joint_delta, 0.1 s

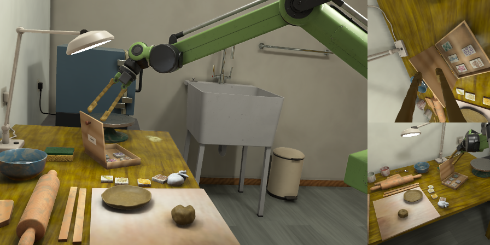R joints 58 58 116 28 66 -126, 690 -823 166, 57 -12 -82, -71 44 -55, 37. Torso joints 211. Camera 1283 322 447, -64 -74 -22, -77 64 10

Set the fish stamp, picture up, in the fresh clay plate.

R496492507466505604502
